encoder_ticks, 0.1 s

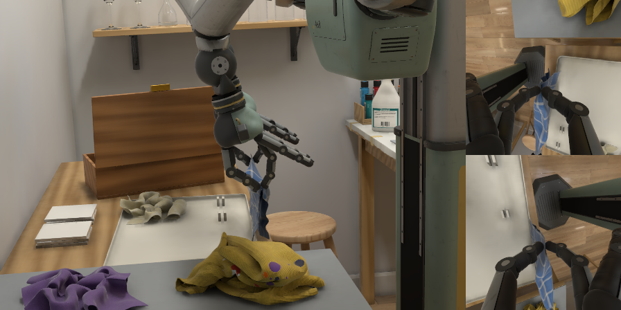R joints 102 21 -114 128 -61 11 24, 296 -56 156, -27 5 -96, -95 16 27, 1, tips 0 -8 144, 23 103 129, 0 10 146, -23 102 130. L joints 104 34 -118 125 -71 14 -12, 339 167 158, -28 6 -96, 94 -17 -29, 0, tips 0 6 144, 23 -103 129, 0 -12 146, -23 -102 130. Torso joints 747. Base. Camera 665 1471 511, -21 -95 -22, -97 22 -5
3207,2288,749,3508,1354,2171,2326,1,0,-8,144,23,103,129,0,10,146,-23,102,130,3231,2430,708,3476,1241,2210,1912,0,0,6,144,23,-103,129,0,-12,146,-23,-102,130,747,0,0,2048

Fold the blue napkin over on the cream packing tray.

3184,2293,752,3508,1368,2199,2325,0,0,-6,144,23,103,129,0,4,144,-23,104,128,3231,2422,684,3476,1254,2251,1912,0,0,1,142,23,-103,129,0,-6,145,-23,-103,128,748,0,0,2048
